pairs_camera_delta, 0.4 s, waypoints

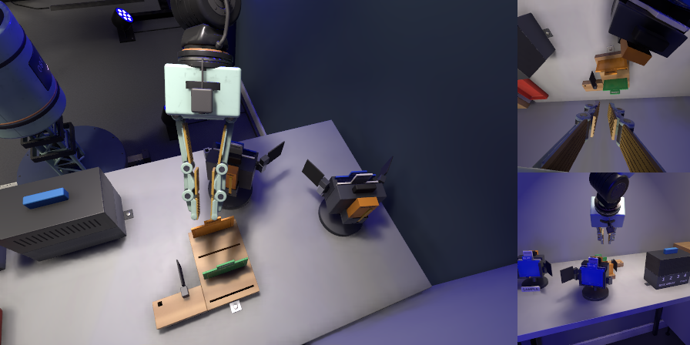R -99 60 538, -5 97 23, 100 2 9, 22. Camera 714, 10 -50 -86

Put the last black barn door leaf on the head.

position x=-41 y=+51 z=-7 rotation rx=-3.5 ry=-5.9 rz=-10.6
